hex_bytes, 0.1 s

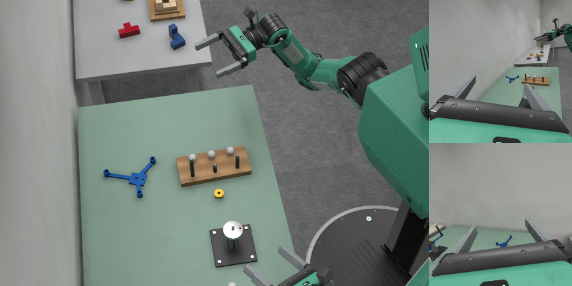R -49 1347 1293, -87 7 -48, -49 -2 87, 110. L 82 1350 675, -69 7 72, 68 43 60, 110. Camera 2488, -2 80 60, 100 3 0

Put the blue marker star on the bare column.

7C57F586D8008008005D1800800800800800800000
